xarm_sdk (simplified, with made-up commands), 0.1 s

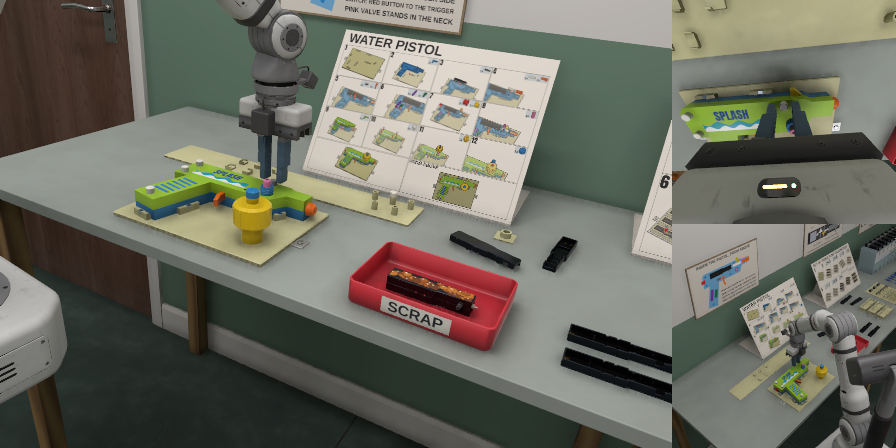R 534 -129 58, 0 0 -100, 13 -99 0, 22. Base. Camera -129 -692 397, 75 49 -44, 57 -82 8
arm.set_servo_cartesian([533.6, -128.6, 58.0, -179.9, 0.1, 7.2])
arm.set_gripper_position(168)
base.move(0.0, 0.0, 0.0)

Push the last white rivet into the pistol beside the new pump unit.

arm.set_servo_cartesian([544.7, -139.8, 80.8, -179.9, 0.1, 7.2])
base.move(0.1, 0.0, 0.0)
